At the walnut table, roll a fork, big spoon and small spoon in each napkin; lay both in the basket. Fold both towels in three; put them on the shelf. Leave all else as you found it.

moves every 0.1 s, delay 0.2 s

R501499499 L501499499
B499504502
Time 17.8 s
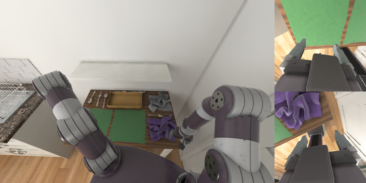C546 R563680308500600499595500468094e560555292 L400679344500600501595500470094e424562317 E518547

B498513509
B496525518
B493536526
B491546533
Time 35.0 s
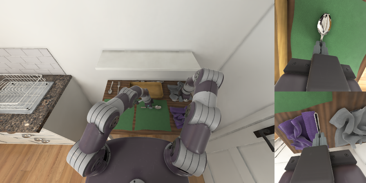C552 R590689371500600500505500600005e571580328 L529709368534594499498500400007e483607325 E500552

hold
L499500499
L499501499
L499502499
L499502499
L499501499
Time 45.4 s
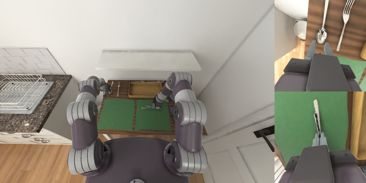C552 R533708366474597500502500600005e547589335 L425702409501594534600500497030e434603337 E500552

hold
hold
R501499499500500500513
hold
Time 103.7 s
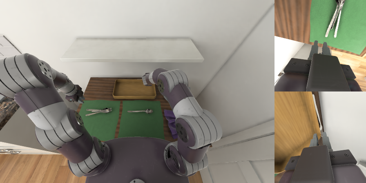C552 R522658407516570570501429571018e528571317 L401649349500599514500514401018e428544298 E500552

R499502517502499500500
R500501511502499500500
R500500504
hold
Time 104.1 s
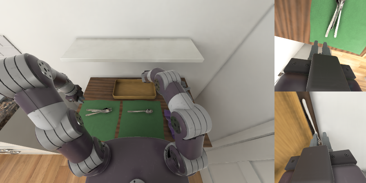C552 R521660418516567572500427568018e527578323 L401649348500599514500514401018e428544298 E500552

hold
hold
R501499500
R501500501
R501501501
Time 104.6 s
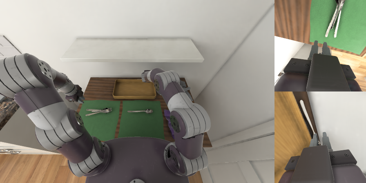C552 R521660419516566573500426567018e527579324 L401649348500599514500514401018e428544298 E500552

R500503502499500501500
R500503503498500501500
R500503503
R500503502498500500500
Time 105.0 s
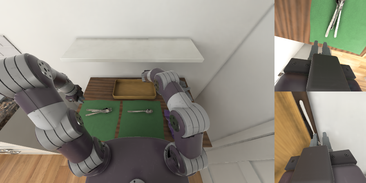C552 R521661420516567573500426568018e527580325 L401649349500599514500514401018e428544298 E500552

R500503503
R501503503499499501500
R501503503498499501500
R501502503497500500500
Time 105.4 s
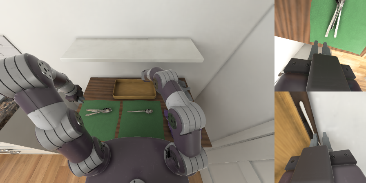C552 R521663422516569571501428570018e526580327 L401649348500599514500514401018e428544298 E500552

R500504502496500500500
R501504502496500500500
R501504501494500501500
R501504500492500501500
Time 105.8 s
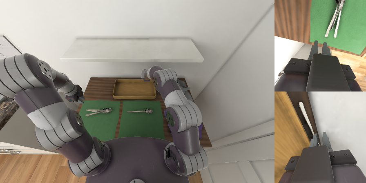C552 R520665423515572568501431573018e526581330 L401649348500599514500514401018e428544298 E500552

R502504500492499501500
R502505499492499501500
R501504499491499500500
R500503499491500500500
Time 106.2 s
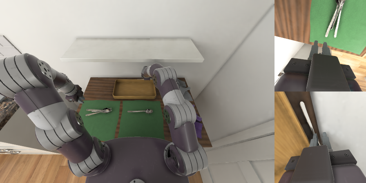C552 R521667424514579560501440580018e527581334 L401649348500599514500514401018e428544298 E500552

R500502498492500501500
R501502497492499501500
R501502497492499501500
R501501498494500501500
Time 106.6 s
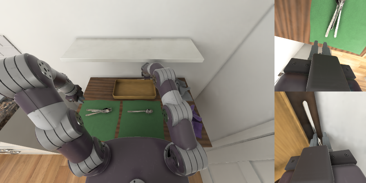C552 R521669424513586549501451587018e527585336 L401649348500599514500514401018e428544298 E500552

R500500498495500501500
hold
hold
hold
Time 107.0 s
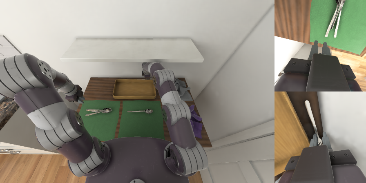C552 R520669423511591540501460592018e528588338 L401649348500599514500514401018e428544298 E500552

R501500499
hold
R501499499
hold
hold
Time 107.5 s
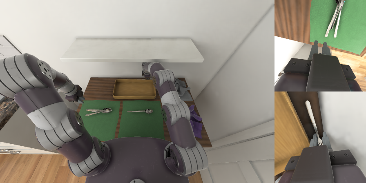C552 R520670423511591539501460592018e528589338 L401649348500599514500514401018e428544298 E500552

R501499499
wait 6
R501499498499500500500
R501500498
R501501498499500500500
R501502497498500500500
R501502497497500500500
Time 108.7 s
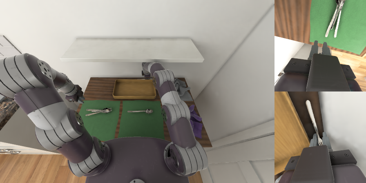C552 R520670423511592538501461592018e528589338 L401649348500599514500514401018e428544298 E500552

R501502497
R501503498
R501504498499500500500
R501504498
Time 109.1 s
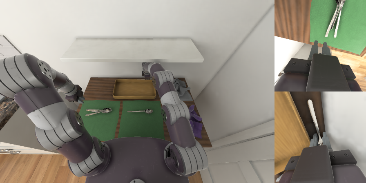C552 R521671422511593535501464593018e528591339 L401649348500599514500514401018e428544298 E500552

R501503499
R501503499
hold
hold
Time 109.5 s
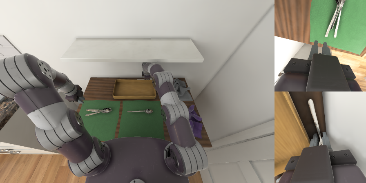C552 R521673422511593534501465594018e528592339 L401649348500599514500514401018e428544298 E500552

hold
R500501499500500500495
R500502499
R501502499500499500495
R501501499500500500496
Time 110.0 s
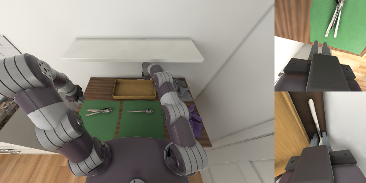C552 R520673422511593534501465594013e528593340 L401649348500599514500514401018e428544298 E500552

hold
R501500499500500501497
hold
R501500499500500500500
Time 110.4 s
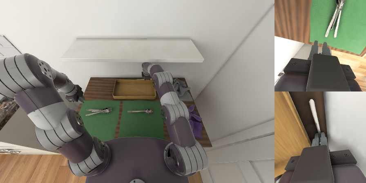C552 R520674422511593534501465594007e528593340 L401649349500599514500514401018e428544298 E500552

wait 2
R501499500501500500500
R501499501503500500500
R501498503506500500500
R500496504508500500500
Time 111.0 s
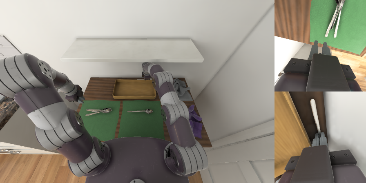C552 R521674422511593535500465594006e528593340 L401649348500599514500514401018e428544298 E500552

R500495504510500500500
R501494503511500500500
R501494502511500500500
R500494502511500499500
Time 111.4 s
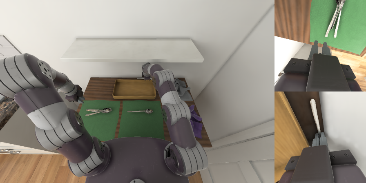C552 R521673424511589545501454589006e527589338 L401649348500599514500514401018e428544298 E500552

R500495501511501499500
R500495501511501499500
R501494500510501499500
R501493499510501499500
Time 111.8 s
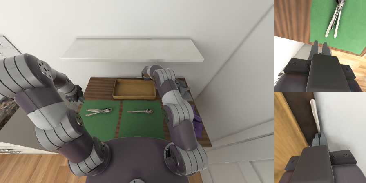C552 R521671425512580559500440580006e527585336 L401649348500599514500514401018e428544298 E500552

R500491499511502499500
R500489498511502499500
R501485495510501498500
R501483492508501498500
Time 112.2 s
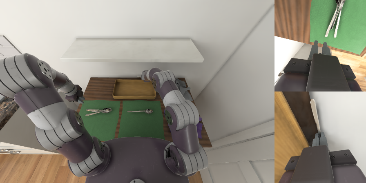C552 R520668426515569570501429570006e526586331 L401649348500599514500514401018e428544298 E500552

R500483485504502499500
R500485476
R499486468498501499500
R498489462495501499500
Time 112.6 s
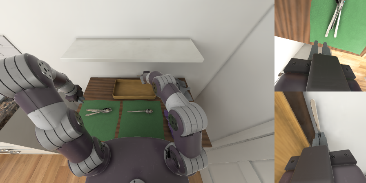C552 R520662422517561578500421562006e526584324 L401649348500599514500514401018e428544298 E500552

R497492460493501500500
R496494461491500500500
R495496464490499501500
R494497467489499501500
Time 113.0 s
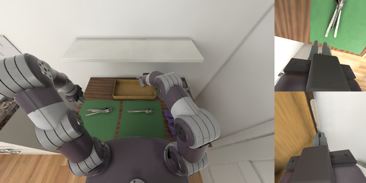C552 R519657407519564574500424566006e525573315 L401649349500599514500514401018e428544298 E500552

R492497468488499502500
R491498468488499502500
R492498468489499502500
R492498468489499502500
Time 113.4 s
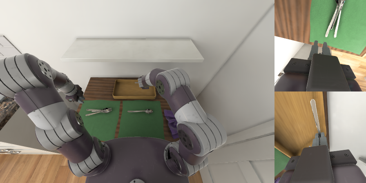C552 R515655393516575564500435576006e525563309 L401649349500599514500514401018e428544298 E500552

R492497467488499502500
R492498467488499502500
R492500466489498502500
R492502464489498503500
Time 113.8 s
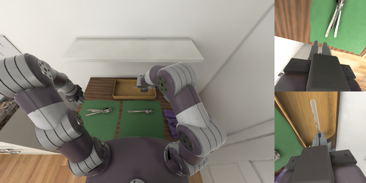C552 R512654379513585551501448585006e524555305 L401649349500599514500514401018e428544298 E500552

R492505461490498504500
R492509458490498505500
R492511456490498506500
R491512456491499506500
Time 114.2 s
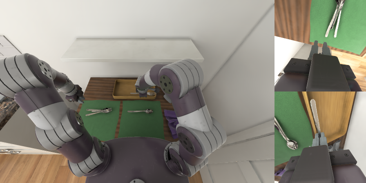C552 R508655364508592538500461592006e525550300 L401649349500599514500514401018e428544298 E500552

R492511459492499505500
R494510464493498504500
R495507473494499504500
R497504482496499503500
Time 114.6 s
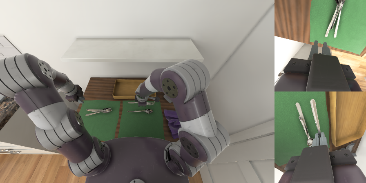C552 R504660346501596527501473596006e525547296 L401649349500599514500514401018e428544298 E500552

R499502490
R500501496499500500500
R501500498499500500500
R501499499
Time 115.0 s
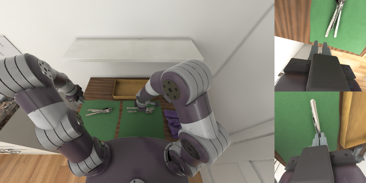C552 R503662338497598522500478598006e524546294 L401649349500599514500514401018e428544298 E500552

hold
hold
hold
R500500499
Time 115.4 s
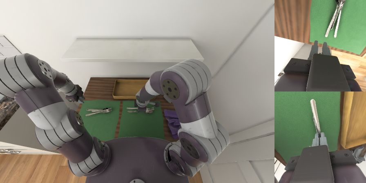C552 R502662338497598521500479598006e524546295 L401649349500599514500514401018e428544298 E500552

R500501499
R501502499
R501503499
R501503499
R501503499
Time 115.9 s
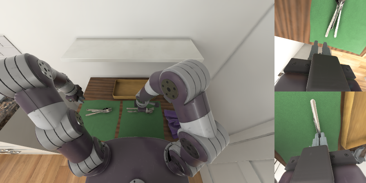C552 R502663338497598521500479598006e524547295 L401649349500599514500514401018e428544298 E500552

R501504499501500500500
R501505498
R501504498
R501503499
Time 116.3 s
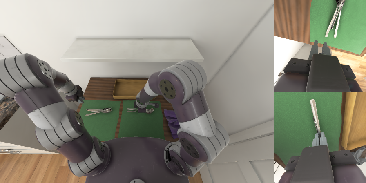C552 R502665338497598521500479598006e523548296 L401649349500599514500514401018e428544298 E500552

R500504500
R500504499501500501500
R501503499
R502503499
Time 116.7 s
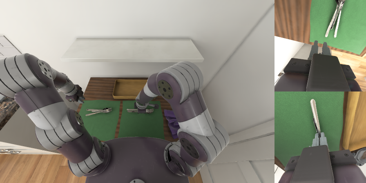C552 R502667338497598522500478598006e522550297 L401649349500599514500514401018e428544298 E500552

R501502499
R500501499
R501499499
hold
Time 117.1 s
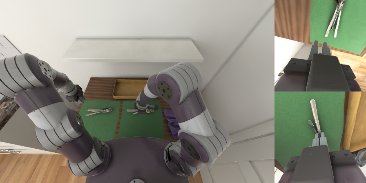C552 R502668338496597522500478597006e522551298 L401649349500599514500514401018e428545298 E500552

hold
hold
hold
hold
R501499499500500500511
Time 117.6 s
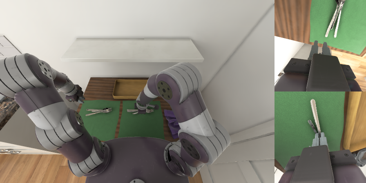C552 R502668338496597522500478597006e522551298 L401649349500599514500514401018e428544298 E500552

hold
hold
hold
hold
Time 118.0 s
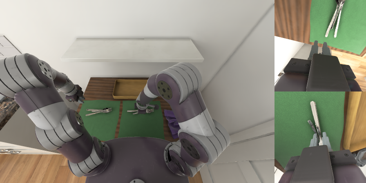C552 R502668338496597522500478598017e522551298 L401649349500599514500514401018e428545298 E500552

hold
R501495498
R502489498
R504481498499501499500
